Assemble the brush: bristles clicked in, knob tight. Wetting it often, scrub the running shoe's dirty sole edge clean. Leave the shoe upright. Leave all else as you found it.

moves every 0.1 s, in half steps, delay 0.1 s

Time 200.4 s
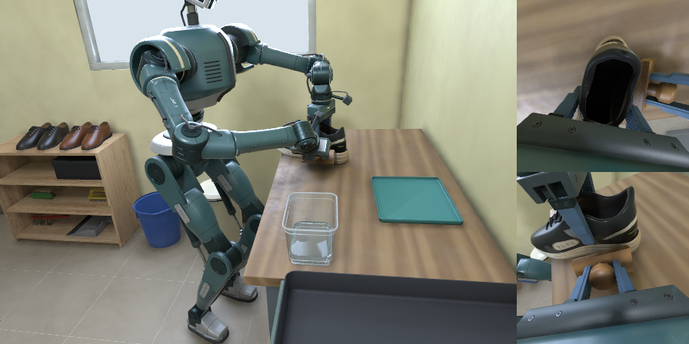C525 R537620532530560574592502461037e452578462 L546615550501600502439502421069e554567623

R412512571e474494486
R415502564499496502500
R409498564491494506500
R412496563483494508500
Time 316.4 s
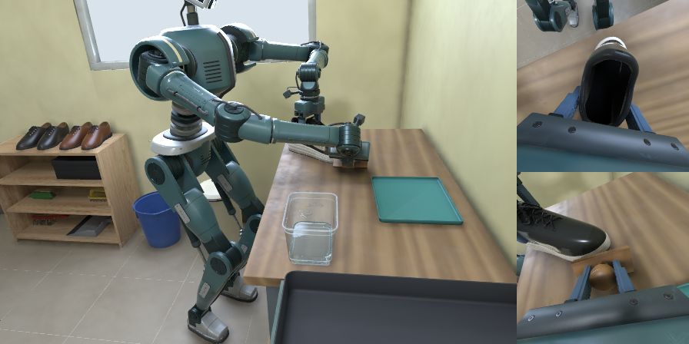C525 R568620520522560577595504470036e483570483 L538615563500600500572500569069e555556637

R469498516 L499502504500510500500
R438498524 L499502502502510500500
R423498529e435506436 L499502502502508500500
R415496533e436500442 L499502504500508500500
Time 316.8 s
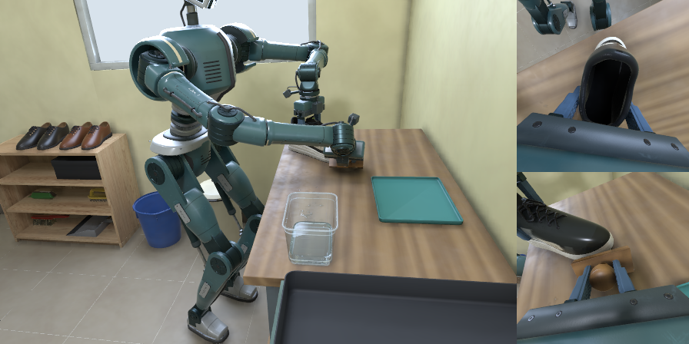C525 R561620522524561576595503468036e476572475 L537615564500600500574500567069e555556638

R460498520502494501500 L499502506500510500500
R529498499 L499502506500510500500
R573498488502494500500 L499502504500510502500
R579498487 L499502504500510502500
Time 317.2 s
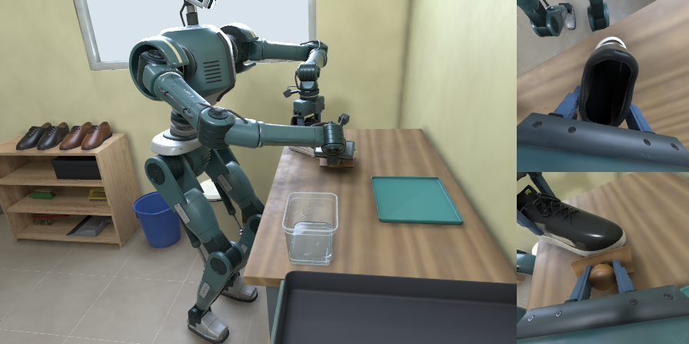C525 R559620522521560577595504470036e475571473 L538615565500600500577501564069e555556639

R573496488 L497502503502510500500
R533494498 L497502503502510500500
R477496514 L497502505500510500500
R442496523
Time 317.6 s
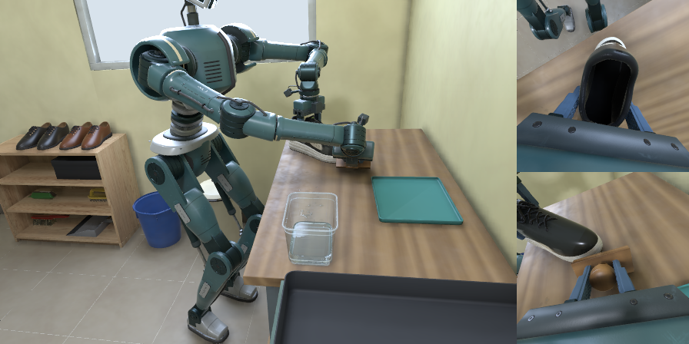C525 R565620520522561576595503470036e480571479 L537615566500600500579500561069e555556640

R422496527 L499502502500508500500
R415496529502496500500 L501502504500510500500
R453498520 L501502504500510500500
R523496503502494500500 L501502504500508500500
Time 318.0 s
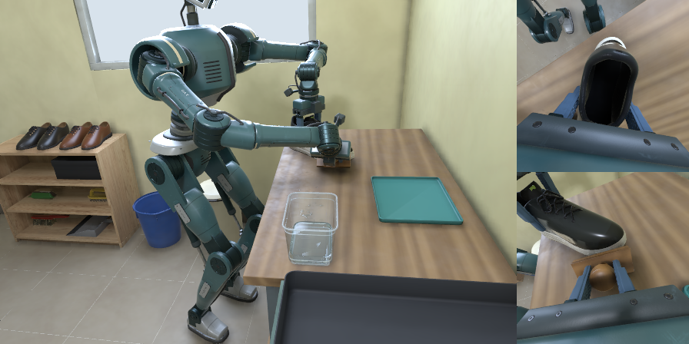C525 R551620524523561576595502470036e467572467 L537615567500600500581500558069e555555641

R554496495 L500502502500508500500
hold
R512496505
hold
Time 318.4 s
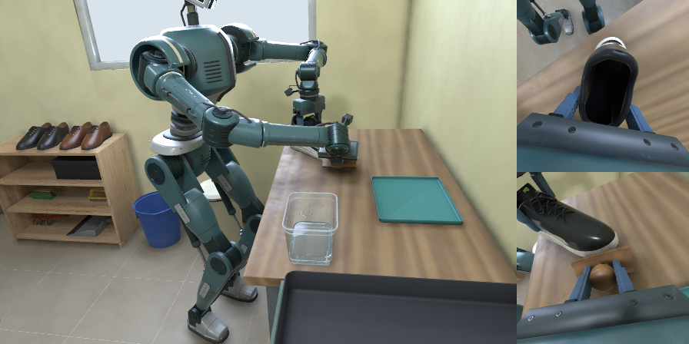C525 R557620522521561577596503471036e473572472 L538615568500600500582500557069e555555642

hold
R523496501 L498502500
R551496490 L499502502500508500500
R567496481502498500500 L499502502500510500500
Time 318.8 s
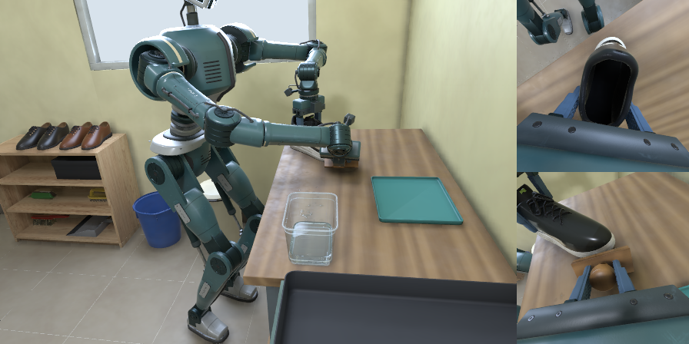C525 R562620521521560577596503472036e477572476 L537615568500600500583500556069e555555642

R535494491 L501502504
R477494508 L501502504500506500500
R438496517 L501502504502506500500
R421498522502498500500e432504432 L501502504501506498500
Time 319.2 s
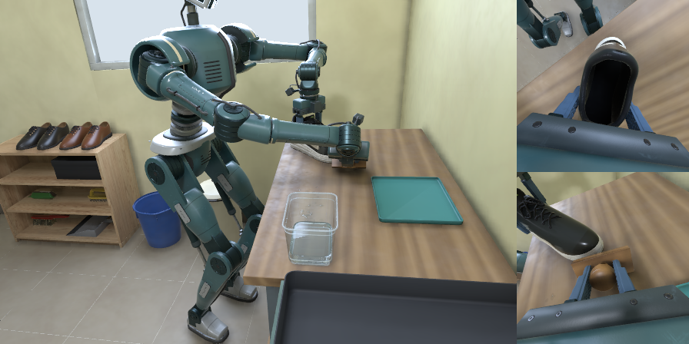C525 R562620520521560577596503472037e479571478 L538615568499600500585501553069e555555643

R414498525502496500500 L501502506500506498500
R455496517 L501502506500506500500
R526496498 L501502506501508498500
R555496490
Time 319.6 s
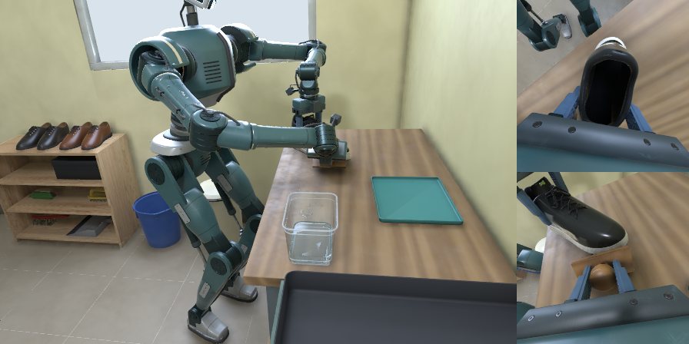C525 R552620522520560577596503472037e469572468 L538615569499600500587501550069e554555644

R533498498 L503502503
hold
hold
R508498500
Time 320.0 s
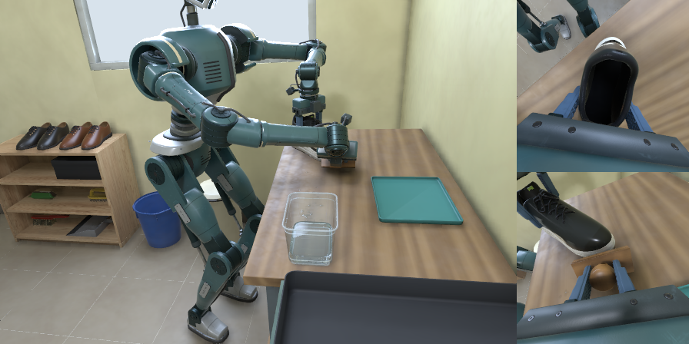C525 R556620521520560577596503473037e472571471 L538615570499600500587500549069e554555644

R533498494500498500500 L500502502500504500500
R559498488 L501502504500506500500e500492502
R557498488 L501502504500506500500
R506500501 L503502503501506498500
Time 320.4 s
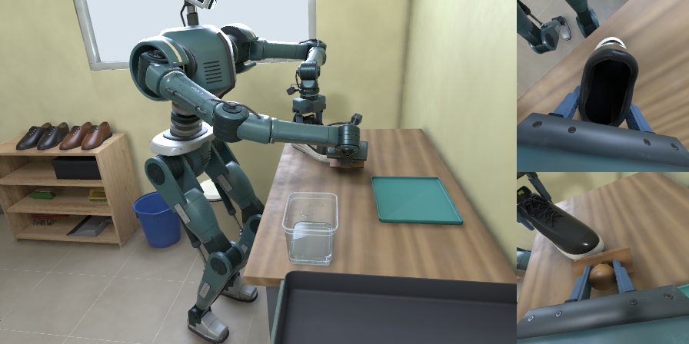C525 R564620519519560578596504474037e479571477 L538615570499600500588501547069e554554644

R453500511 L503500505501508498500
R422500519502498500500 L503500505501508498500
R413500522 L503502503500508498500
R428500518 L503502505500508498500
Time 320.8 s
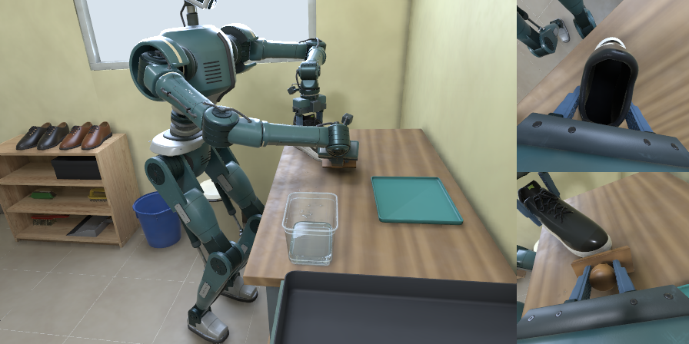C525 R552620522519560577596503474037e469572468 L538615571499600500590501543069e554554645

R495500503 L503502505500508498500
R559498490502496500500 L503502505500508498500
R583496484 L503502505500508500500
R581498484 L503502505502510500500
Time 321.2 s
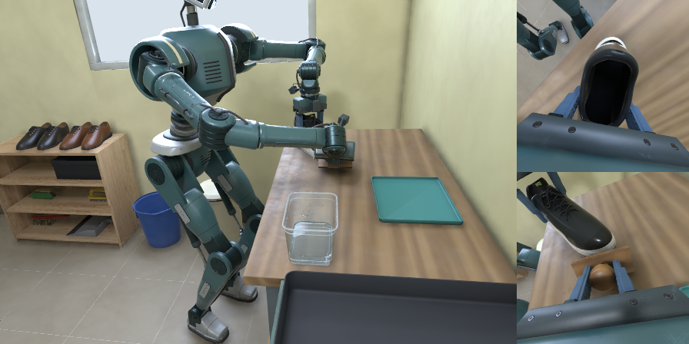C525 R558620520518560578597503475037e475572474 L539615572499600500592501539069e554554647

R548498492 L503500505501508498500
R491498504500498500500 L503500505500508498500
R443500512 L503500503500508498500
R419500516e427504431 L505500503500508498500
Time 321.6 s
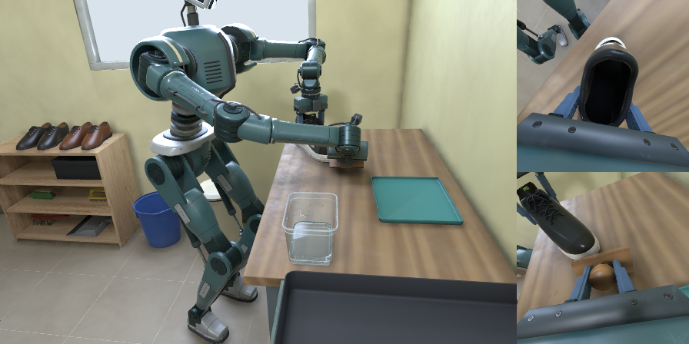C525 R561620520517560578597503476037e479571478 L540615573499600500594501534069e554553647

R410498520
R448498515 L502502501500504498500
R521498501
R556496492500496500500 L504502501500504500500
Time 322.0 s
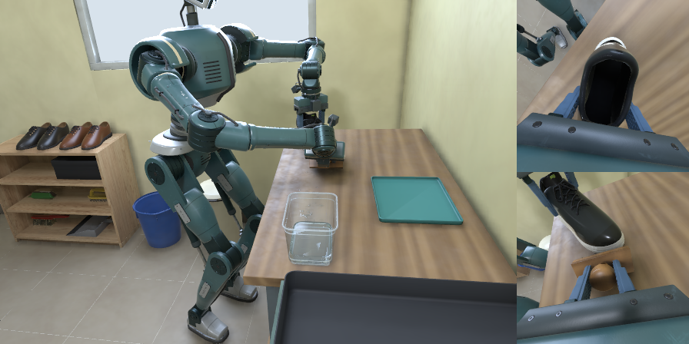C525 R550620522517560578597504476037e468572468 L540615573500600500595500532069e553553648

L507502504500508500500
R526498498 L505500505500510498500
R548498492
R569498489
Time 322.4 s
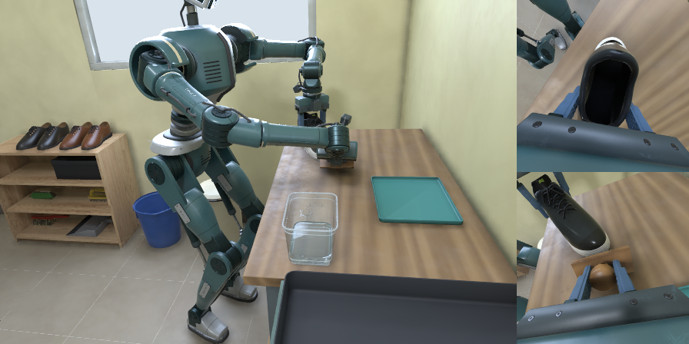C525 R558620520516560579597503477037e476571475 L541615574499600500596501527069e553553649

R532500496
R471500507 L502500501500502498500
R429500513 L502500500500504498500
R414498517502498500500 L502500501500506498500
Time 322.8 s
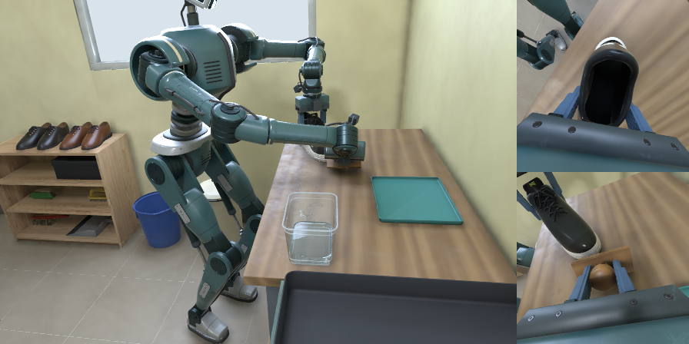C525 R556620520517560578597503477037e473571472 L541615574499600500597501526069e553553649

R416498519 L505500503500506500500
R473500507 L505500503500506500500
R544498493 L505500503500506498500
R582498488500496500500 L507500502500508498500
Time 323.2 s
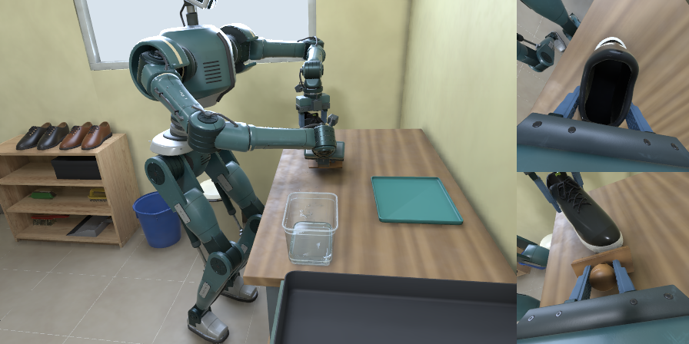C525 R548620521516560579597503477037e465572466 L542615575499600500597501523069e553553650

R583500488 L507500502500508500500
R560498491 L504500501500506498500
R500498500 L502500501500506498500
R447500509500500500500 L504500501500508498500
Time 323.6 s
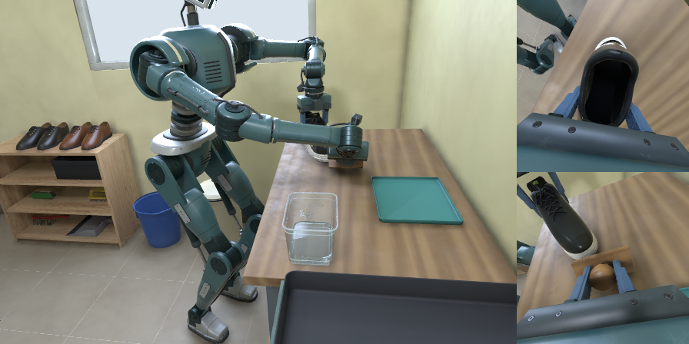C525 R561620519515560579598503479037e479571477 L543615575499600500598501518069e553553650

R415500515502498500500e425504430 L504500501500508498500
R407498517 L507500502500508498500
L509500502500508500500
R516500500500496502500 L509500502500508500500
